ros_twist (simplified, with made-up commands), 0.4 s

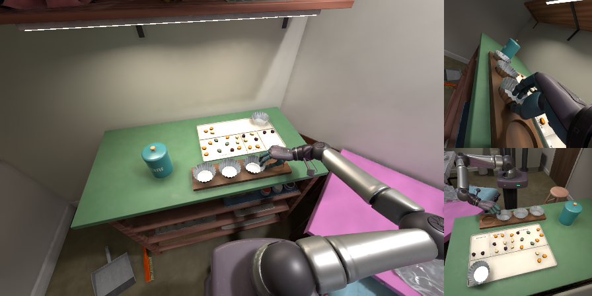R 479 -76 56, 12 45 -88, 23 85 47, 16, tips 15 31 124, 24 62 126, 6 62 125, -10 40 66, -21 39 60. Base. Camera 21 148 691, 67 -3 -74, -5 -100 0

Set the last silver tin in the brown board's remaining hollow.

twist: {linear: {x: 0.099, y: -0.050, z: 0.086}, angular: {x: 0.00, y: 0.00, z: -0.32}}
gripper: {position: 0.021}
thumb: {thumb_x: 0.000, thumb_y: 0.000, thumb_z: 0.000}
index: {index_x: 0.000, index_y: 0.000, index_z: 0.000}
middle: {middle_x: 0.000, middle_y: 0.000, middle_z: 0.000}
ring: {ring_x: 0.000, ring_y: 0.000, ring_z: 0.000}
little: {little_x: 0.000, little_y: 0.000, little_z: 0.000}
cmd_vel: {linear: {x: 0.000, y: 0.000}, angular: {z: 0.000}}
